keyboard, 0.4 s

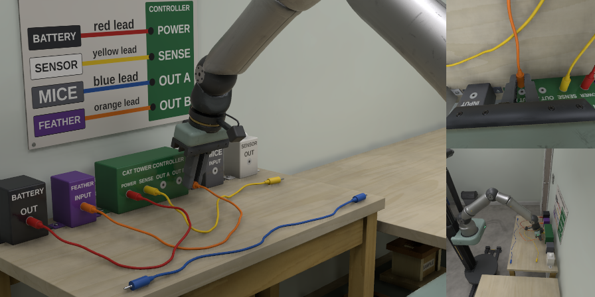R -62 376 1323, -22 96 20, -69 0 -72, 12. Base. Camera 419, 0 23 97, 100 0 0

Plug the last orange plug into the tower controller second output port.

> a3 w3 x12
